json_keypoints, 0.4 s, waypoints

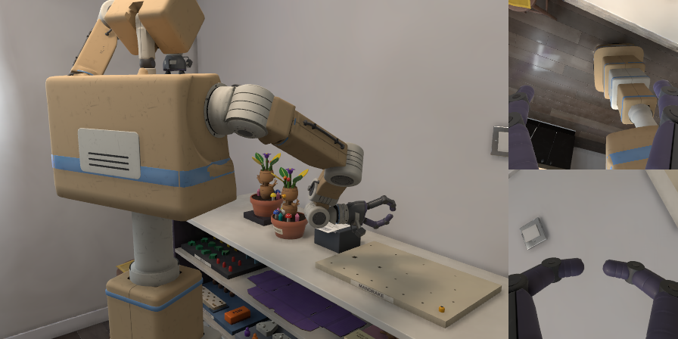R 502 -493 181, 57 -82 0, 42 29 -86, 18, tips 0 -17 130, 0 17 130. L 403 244 505, 0 0 -100, 0 -100 0, 126, tips 0 75 146, 0 -74 147. Base. Camera -757 -741 565, 85 49 -20, 50 -87 -1
{"right": {"points": [434.2, -394.1, 181.1, 494.3, -498.4, 197.0, 510.0, -487.5, 164.5], "thumb": [0.0, -17.1, 129.8], "index": [0.0, 17.2, 130.0]}, "left": {"points": [403.5, 244.2, 625.3, 403.3, 171.3, 505.3, 403.3, 317.4, 505.4], "thumb": [0.0, 74.5, 146.0], "index": [0.0, -74.1, 146.5]}, "base": [0.0, 0.0, 0.000]}

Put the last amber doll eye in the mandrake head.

{"right": {"points": [427.2, -464.1, 176.3, 481.0, -572.3, 164.4, 485.6, -559.7, 129.4], "thumb": [0.0, -16.8, 129.6], "index": [0.0, 17.3, 130.0]}, "left": {"points": [403.3, 243.9, 625.4, 403.1, 170.9, 505.4, 403.2, 317.0, 505.5]}, "base": [0.0, -0.1, 0.000]}
